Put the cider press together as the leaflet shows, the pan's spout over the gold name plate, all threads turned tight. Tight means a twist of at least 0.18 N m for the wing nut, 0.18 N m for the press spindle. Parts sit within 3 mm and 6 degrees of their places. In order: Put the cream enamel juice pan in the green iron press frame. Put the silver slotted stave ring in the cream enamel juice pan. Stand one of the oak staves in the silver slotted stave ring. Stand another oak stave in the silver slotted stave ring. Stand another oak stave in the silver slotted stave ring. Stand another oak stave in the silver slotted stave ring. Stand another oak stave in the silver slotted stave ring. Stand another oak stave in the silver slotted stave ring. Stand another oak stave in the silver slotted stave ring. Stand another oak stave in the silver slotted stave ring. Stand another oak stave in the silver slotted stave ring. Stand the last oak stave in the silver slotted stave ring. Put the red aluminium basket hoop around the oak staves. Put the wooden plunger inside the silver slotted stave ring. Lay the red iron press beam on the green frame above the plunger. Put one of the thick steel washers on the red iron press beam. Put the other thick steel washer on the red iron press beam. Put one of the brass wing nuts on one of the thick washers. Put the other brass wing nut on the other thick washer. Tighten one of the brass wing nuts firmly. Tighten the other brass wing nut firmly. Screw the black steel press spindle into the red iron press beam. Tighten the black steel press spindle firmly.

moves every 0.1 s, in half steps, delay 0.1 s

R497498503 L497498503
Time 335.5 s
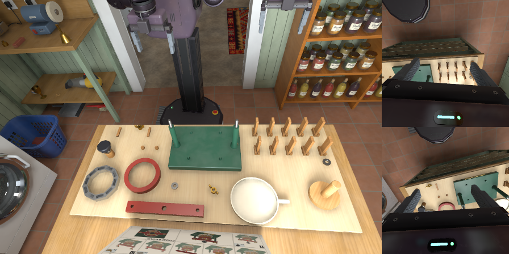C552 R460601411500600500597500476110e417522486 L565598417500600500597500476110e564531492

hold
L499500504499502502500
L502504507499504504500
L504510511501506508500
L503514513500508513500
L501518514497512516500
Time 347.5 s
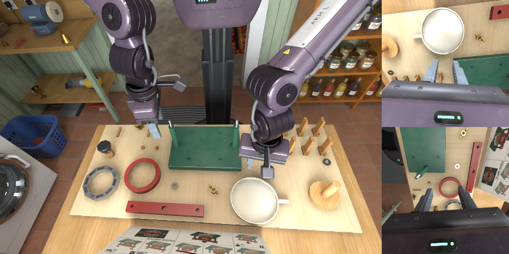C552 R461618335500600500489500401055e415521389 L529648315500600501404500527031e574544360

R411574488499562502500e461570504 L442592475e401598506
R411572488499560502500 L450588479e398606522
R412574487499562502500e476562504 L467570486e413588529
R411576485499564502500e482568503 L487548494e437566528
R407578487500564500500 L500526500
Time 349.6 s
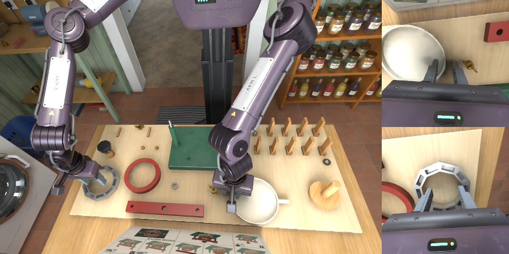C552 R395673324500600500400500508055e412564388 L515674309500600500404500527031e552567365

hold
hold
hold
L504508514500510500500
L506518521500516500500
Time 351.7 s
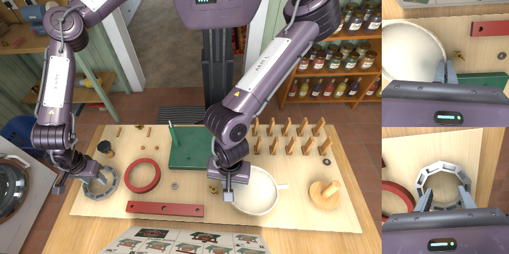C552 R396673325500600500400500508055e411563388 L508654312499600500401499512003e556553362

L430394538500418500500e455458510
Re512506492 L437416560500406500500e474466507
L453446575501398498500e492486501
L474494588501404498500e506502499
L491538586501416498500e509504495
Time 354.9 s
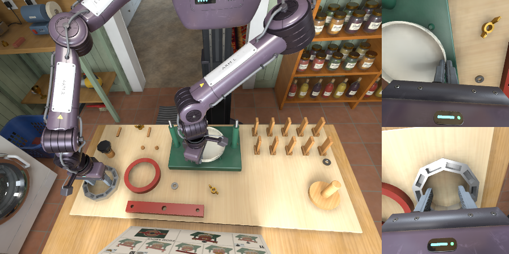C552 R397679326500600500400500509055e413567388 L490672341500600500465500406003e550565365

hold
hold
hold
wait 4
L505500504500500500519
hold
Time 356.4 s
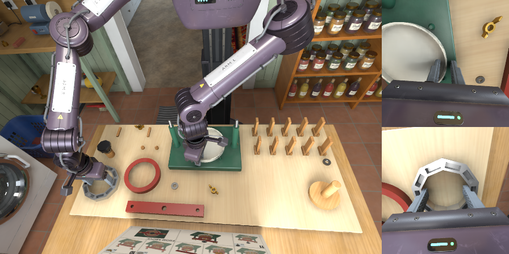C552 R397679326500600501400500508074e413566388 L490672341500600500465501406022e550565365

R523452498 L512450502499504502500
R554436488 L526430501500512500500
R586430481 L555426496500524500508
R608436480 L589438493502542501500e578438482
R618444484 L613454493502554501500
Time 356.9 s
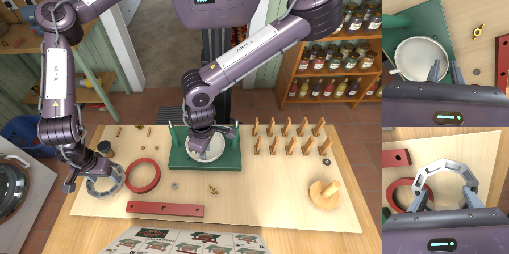C552 R414663322500600500400500509074e410557387 L502656340500600500447500415022e565552360

R624450489 L621468499500560500500
R623458499 L623480509500562500500
R623462512e533484473 L624488517501564498500
R623466524 L622496526501564498500
R621470536 L621502533500564500500
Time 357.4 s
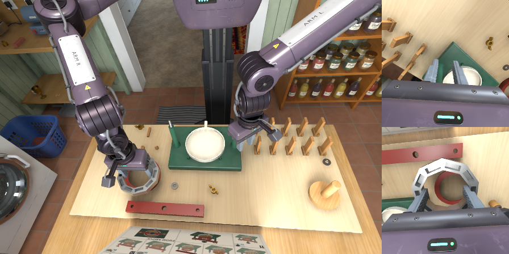C552 R448652322500600500400500509074e417552382 L535651342500600500408500460030e594540364

R619476547 L614510538500560500500e593498538
R616482558 L603518542500556500500e595526545
R611490569 L583522538500544500500e576540543
R602500580 L552522525500528500500e550536531
R590514586 L523516514501514498500e521530512
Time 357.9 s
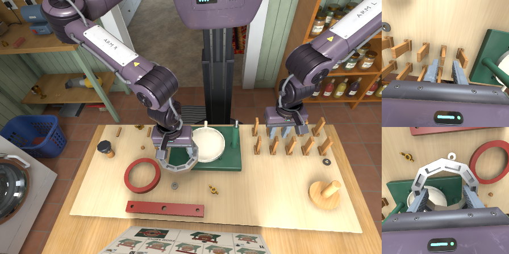C552 R480649339499600500400499509074e424553378 L560656351499600500400499505030e617545376

R580526588 L505506507e502514501
R565542581
R547554565
R529554543
R514546524 L499498502
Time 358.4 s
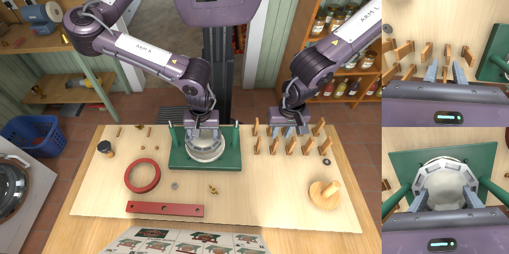C552 R497661357499600500400499509074e432562375 L561657352500600501400500507030e618546376

R504530508
R497512503
hold
hold
hold
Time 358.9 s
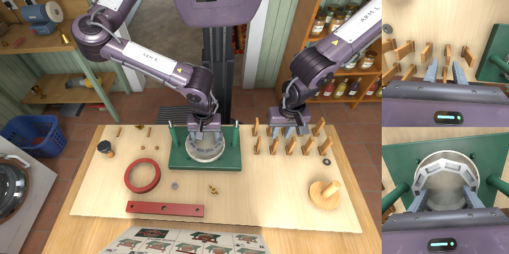C552 R497666358500600500400500509074e433565376 L561657351500600501400500507030e618546376

hold
hold
R499498502 L496500502
hold
L497498500
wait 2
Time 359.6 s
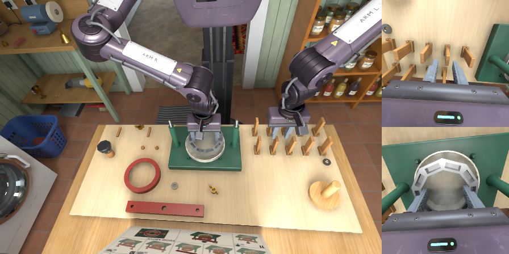C552 R497666358500600500400500509074e433565376 L561657351500600501400500507030e618547376

R497496500 L494512501500502500500
R494496498 L490526499
R494498498 L493528502
R497500500 L497522503497500500500
R499512502 L499512502
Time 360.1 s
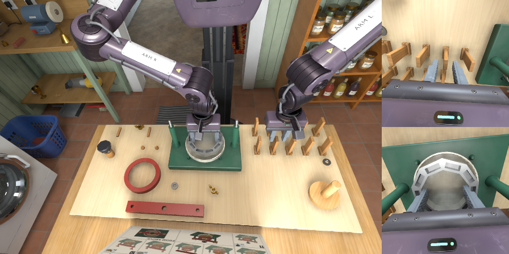C552 R497666358500600500400500509074e433565376 L560662351500600501400500508030e616550374

R500522503
R500522503
R499516502 L499498504500500500470
R497508503
L499498502
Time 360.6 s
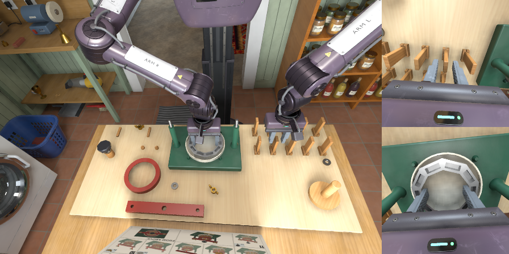C552 R497671357500600500400500509074e434567376 L560663351500600500400500508030e616550374

hold
hold
hold
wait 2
R497500503498500499490
R497500503498500499490
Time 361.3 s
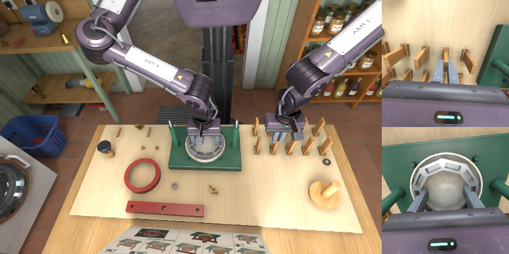C552 R497671358500600500400500508074e434567376 L560663351500600500400500508008e616550374

R497500503500500500490
R499500502500500500490
R500498500500500500496
hold
hold
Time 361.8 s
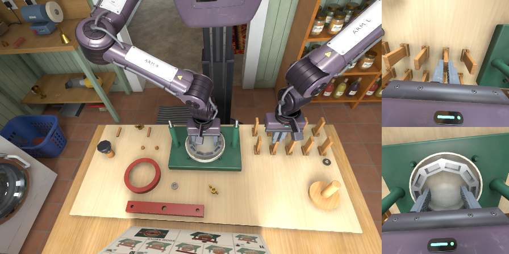C552 R497671358500600500400500508060e434567376 L560663351500600500400500508008e616550374

hold
R497488503 L497488503
R497472503 L497470503
R491448498 L492440506
R481424489 L482408516
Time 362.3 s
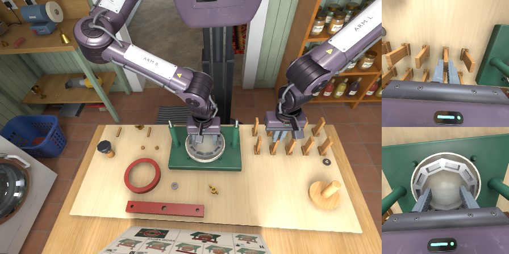C552 R496667358500600500400500508060e432564376 L559658351500600500400500508008e617547376

R458414473498500499505 L457398532e493452496
R431418458500502500500 L428410549e464458478
R410430448e451430519 L401428556e437470460
R401440446e454434524 L385448553501502498500e409478450
R397446445e456442528 L378466544e386468449
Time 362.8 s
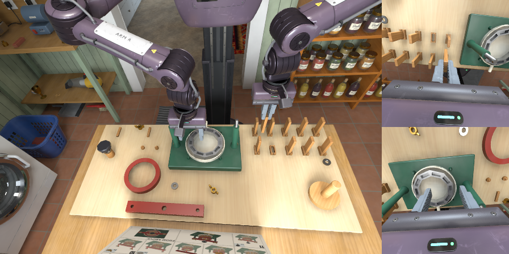C552 R480646347500600500400500509065e418548381 L541635362500600499400500508008e605537369

R393454450500502500500e460448529 L374482533e374472457
R392456457 L368494518
R389458465 L367504503
R386462468 L371516489
R384466471 L377528476
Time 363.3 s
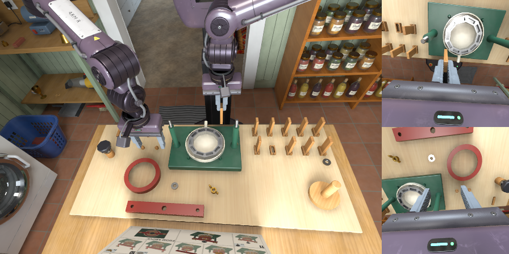C552 R449633334500600500401500510065e407538391 L505633366501600500400501508008e569536361

R387468476500502500500 L396538468
R390470481e485488518 L422548469
R410476490e491484514 L450550476
R441484495e498490506 L479546488
R469490500e501502498 L501534496499502502500
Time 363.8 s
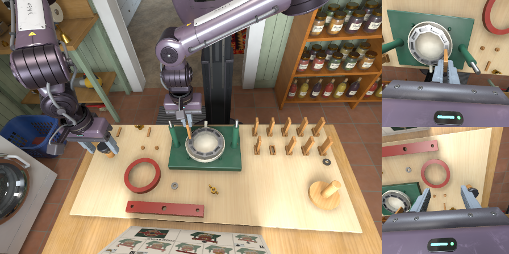C552 R420626328501600500401501511065e401535398 L481645359501600500400501508008e548545364

R490494502500502503500 L507514498
R500498503
hold
hold
hold
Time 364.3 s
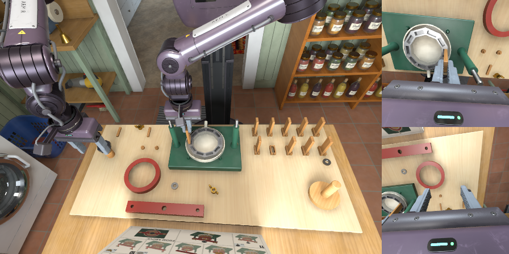C552 R417625328500600500401500512065e401535398 L482648359500600500400500509008e548546364

hold
R503498503 L506498502
hold
hold
R502498501
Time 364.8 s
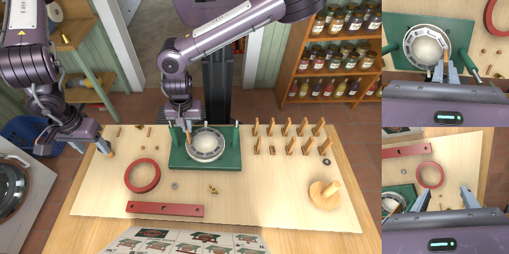C552 R417626328500600500401500512065e401535398 L482648359500600500400500509008e549546364

hold
L503500503
L505502504
L508504506
L506508505
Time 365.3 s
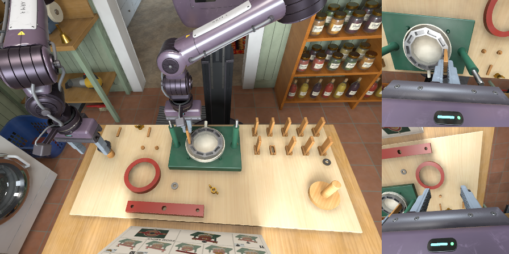C552 R417626328500600500401500512065e401535398 L482649359500600500400500509008e549547364

L503512503
L500516503
L499518502
L499516502
L500512500
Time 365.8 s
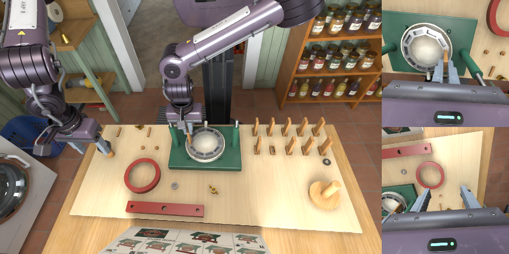C552 R417626328500600500401500512065e401535398 L482653359500600500400500509008e548550364

hold
L502500501
hold
hold
L502500501499500502514
hold
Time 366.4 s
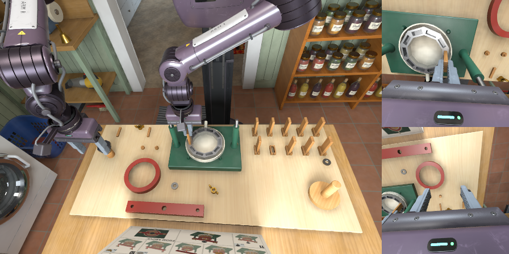C552 R417626328500600500401500512065e401535397 L482654359500600500400500509008e548550364

R503498503
L502500501500500500500
hold
hold
L503488503
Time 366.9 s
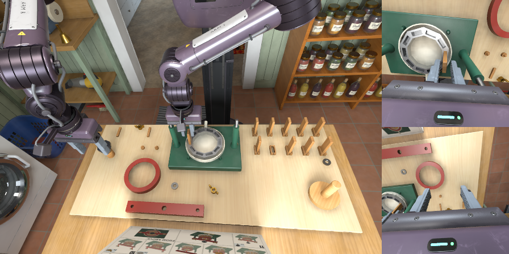C552 R417626328500600500401500512065e401535397 L482655359500600500400500509022e547550364

L503470503
L507458498
L516456490
L537458474500500500508
L569464451
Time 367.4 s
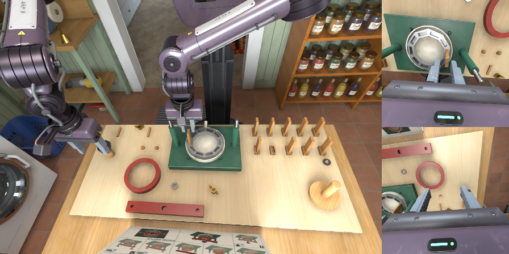C552 R417626328500600500401500512065e401535397 L486645356500600500400500509022e553544362

L596470442
L613478446500498500500
L622488463
L626496483
L627508504
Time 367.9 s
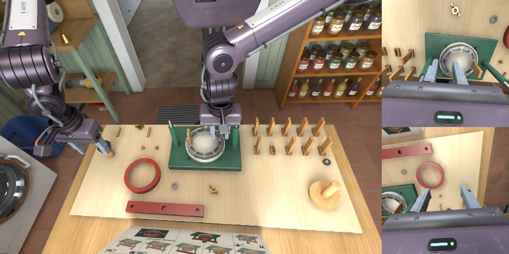C552 R417626328500600500401500512065e401535398 L516640343500600500400500508030e581538361

L624520523
L614540535e590508526
L596558541
L566562534
L533552520
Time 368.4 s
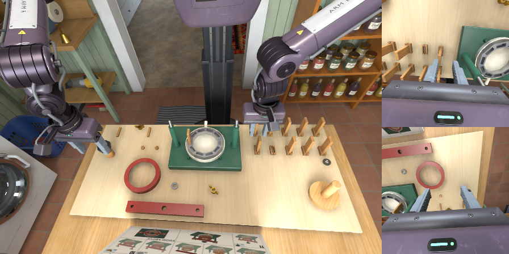C552 R417625328500600500401500512065e401535398 L544652351500600500400500508030e604542368

L514534509
hold
hold
L500498503
hold
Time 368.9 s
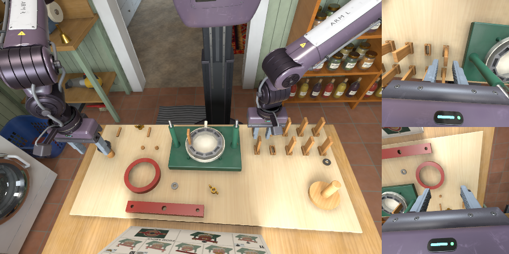C552 R417626328500600500401500512065e401535398 L545656352500600500400500508030e605545368

L502508501
L502522501
L500530503
L500526503
L500514503500500500470
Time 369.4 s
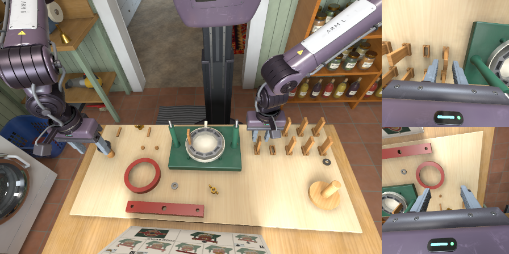C552 R417626328500600500401500512065e401535398 L545662352500600500400500508030e603548367

L502504504
hold
hold
hold
hold
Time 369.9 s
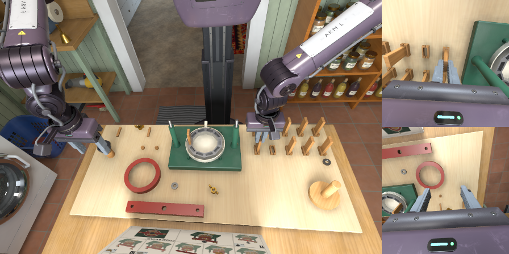C552 R417626328500600500401500512065e401535398 L545663352500600500400500508008e603549367

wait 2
L502480501
L500458500
L492426494500498500500
L479400485502494501500
L456394468502486501500
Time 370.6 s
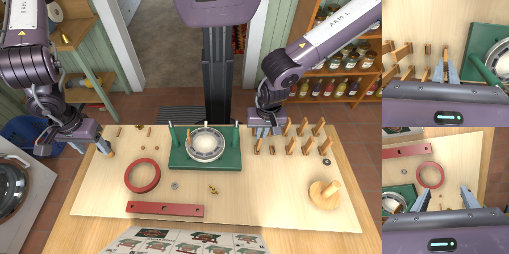C552 R417626328500600500401500512065e401535398 L544651351500600500400500507008e605541368

L434404458501478498500e446456481
L412418455501474498500e418466473
L396432460500470500500e400462476
L384446476500466500500e388466482
L379456495497464500500e387478489
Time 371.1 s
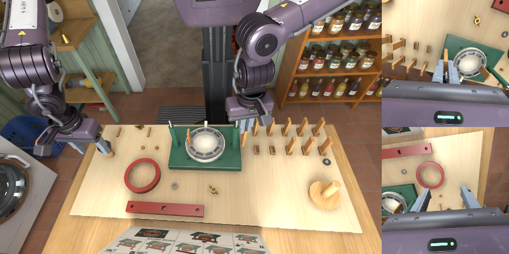C552 R417626328500600500401500512065e401535398 L521628340500600501401500483008e582530363

L380472519497464500500e385486498
L383486538499464502500e388500503
L397504549499468502500e404516506
L416522550500476500500
L452544533502486501500
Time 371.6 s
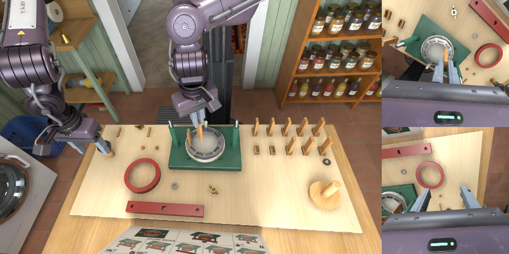C552 R417626328500600500401500512065e401535398 L488624348501600500412500452008e555531364

L483562514500494503500
L502578504
L506582502
L503570503
L502548501
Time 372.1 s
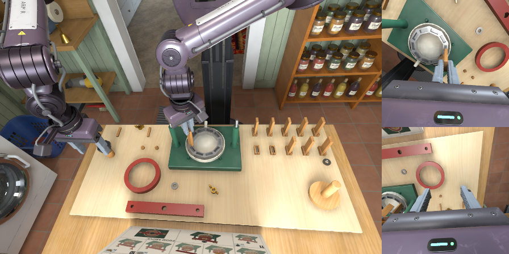C552 R417626328500600500401500512065e401535397 L484644350500600501414500448008e550544363

L500522503
L505506504
hold
hold
L503502503
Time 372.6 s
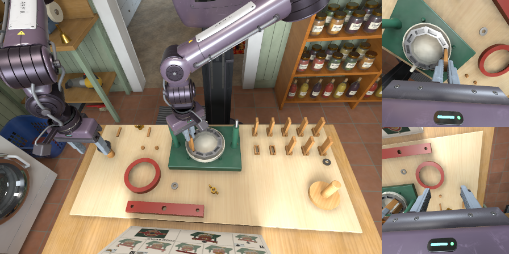C552 R417626328500600500401500512065e401535397 L484649350500600500414500448008e550546363

L503510505
L502516504
L500518503
L502518501
L503514500
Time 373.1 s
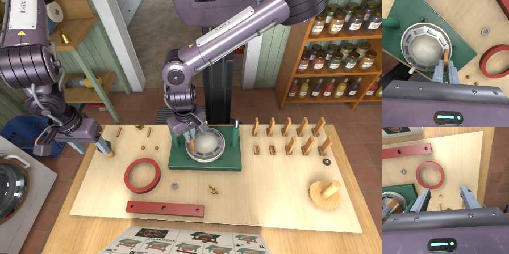C552 R417626328500600500401500512065e401535397 L484653351500600500414500448008e549548364

L503508503
L503502503
hold
hold
L503500503500500500514
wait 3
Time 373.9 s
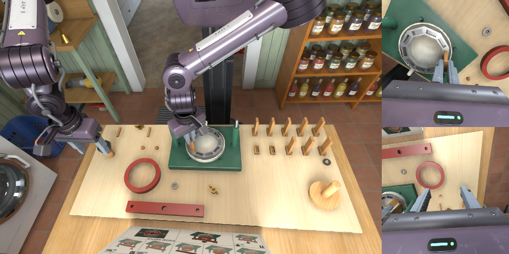C552 R417626328500600500401500512065e401535397 L484654351500600500414500449008e549549364

hold
hold
L502488501
L502470501
L510456501500502500500
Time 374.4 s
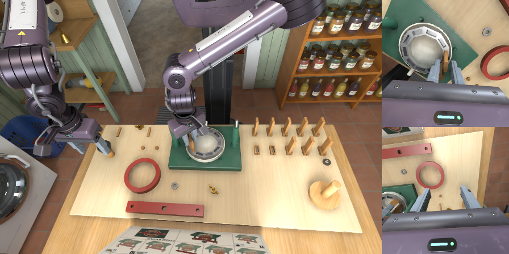C552 R417626328500600500401500512065e401535397 L484651350500600500414500449022e549548363

L523452498500504500500
L552460491500510500508
L592476480500518500500
L617494478500522500500
L628506481500524500500e596478497
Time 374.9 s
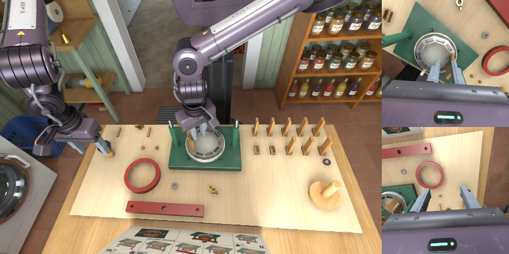C552 R417626328500600500401500512065e401535397 L499643347500600500409500458022e567540361

L628512487500526500500e593478504
L629514493500526500500
L628518497500526500500
L628522503500526500500
L627524510500526500500e595514533
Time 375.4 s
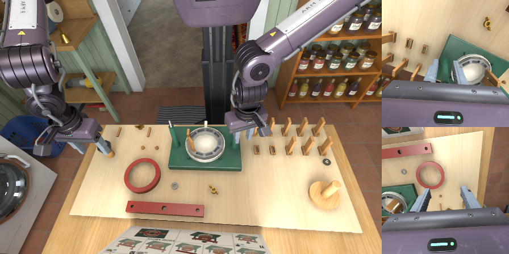C552 R417626328500600500401500512065e401535398 L534648344500600500402500482030e596536365

L626524514501526498500e605534543
L625526519501524498500e607550556
L620526522500524500500e603546567
L599522522500520500500e573534559
L567514517500514500500e546522541
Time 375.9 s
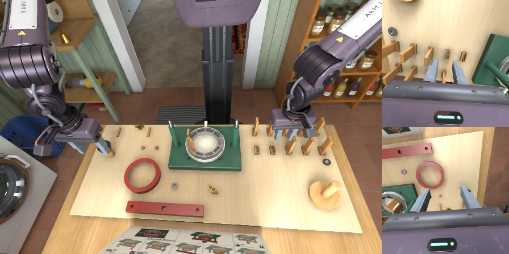C552 R417625328500600500401500512065e401535398 L568655348500600500400500505030e624546381

L535506511e524514525
L512502505498502499500e508504506
Le495504496
hold
hold
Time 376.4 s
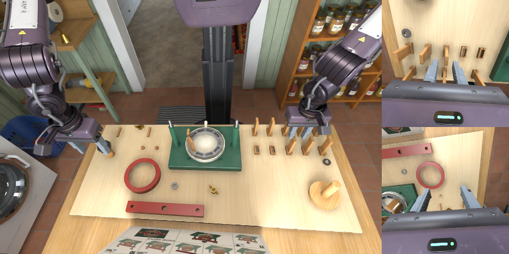C552 R417626328500600500401500512065e401536397 L574657350500600500401500510030e627548385

hold
L500514503
L499528502
L499528502
L499520502500500500470
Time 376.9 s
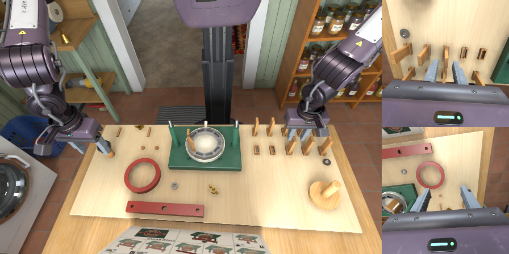C552 R417625328500600500401500512065e401535398 L574661350500600500400500510030e626550383

L500512503
hold
L500498503
hold
hold
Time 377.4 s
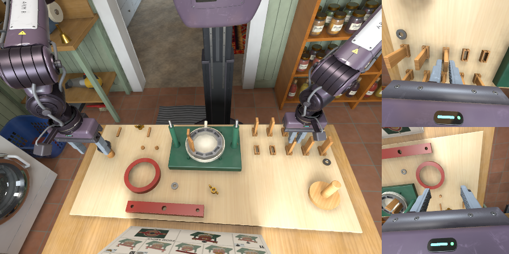C552 R417626328500600500401500512065e401535398 L574663350500600500400500510008e625550383

L502498501
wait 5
L499498502
hold
hold
hold
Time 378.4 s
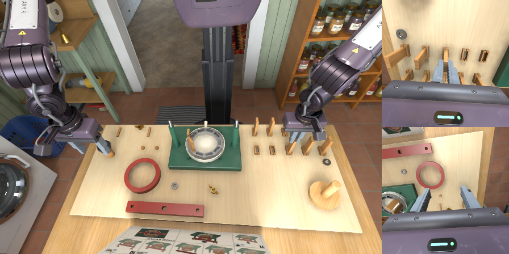C552 R417626328500600500401500512065e401535398 L574663350500600500400500510008e625550383

L500482503
L497460500
L484438497500494500500
L464422490500484500500
L433420480501470498500
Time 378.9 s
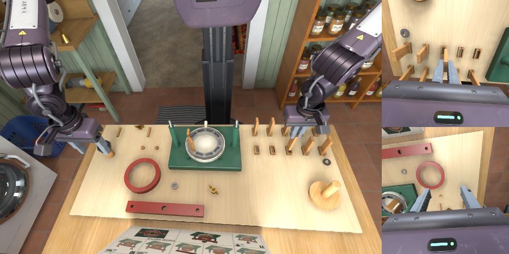C552 R417625328500600500401500512065e401535398 L570650348500600499400500504008e626546383

L405428473501458498500e437474442
L388436475500452500500e418468436
L382442479500448500500e405464439
L381448484500446500500e394460446
L378452490500446500500e388454456
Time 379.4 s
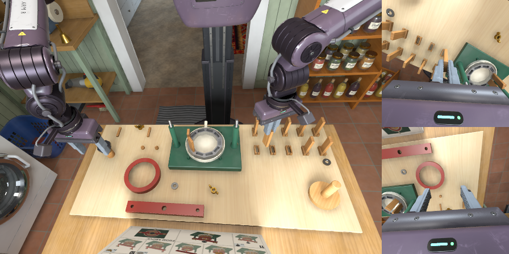C552 R417626328500600500401500512065e401535397 L540633341500600500409500459008e603536368

L376458496499446502500e385462466
L377462501499444502500e381470477
L376470508500442500500e382482485
L375478513499444502500e380488494
L387494517499450502500e392500501
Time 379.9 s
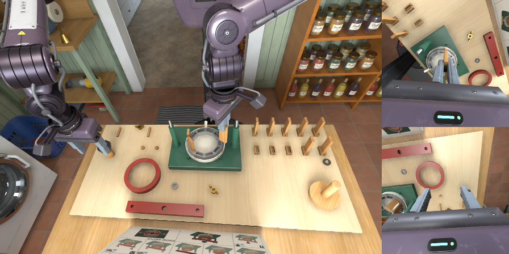C552 R417626328500600500401500512065e401535398 L504624342501600500443500418008e571528362

L408512520499458502500e409522502
L447540513500474503500e443538499
L482562506
L500578503499498502500
L506582502
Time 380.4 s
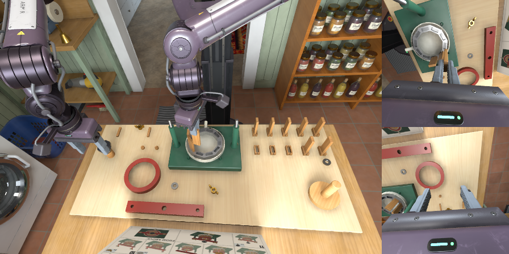C552 R417626328500600500401500512065e401535397 L490637345500600500461500408008e557538362

L503568503
L500548503
L503524503
L503506503
hold
